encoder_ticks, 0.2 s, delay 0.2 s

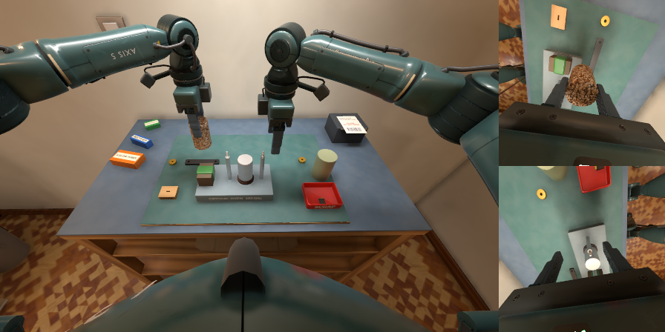R joints 92 23 -83 86 92 -98 -26, 496 -74 191, 0 1 -100, -100 1 0, 75. L joints 99 24 -94 74 -82 93 139, 548 125 196, 0 0 -100, 100 -1 0, 50. Torso joints 416. Base. Head -1 46. Camera 110 -2 495, 69 -2 -72, -2 -100 0
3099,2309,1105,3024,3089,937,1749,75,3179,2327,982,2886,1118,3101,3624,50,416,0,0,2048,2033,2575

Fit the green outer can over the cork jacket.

3083,2458,1123,3047,3077,922,1621,75,3205,2184,1003,2806,1141,3126,3690,44,416,0,0,2048,2032,2575
